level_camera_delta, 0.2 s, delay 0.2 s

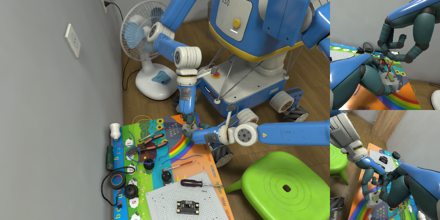R 29 623 456, 11 99 1, -31 5 -95, 0, tips 18 40 107, 19 51 109, 6 45 63. L 26 687 457, -39 57 72, 88 0 47, 26, tips 15 -18 124, 15 -73 125, 6 -45 63. Base. Camera 950, -9 77 63, 99 11 0

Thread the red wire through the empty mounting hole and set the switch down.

R501509501t500505497i501495497m500500500 L500500500500500500484t501488498i501511498m500500500 B500500500
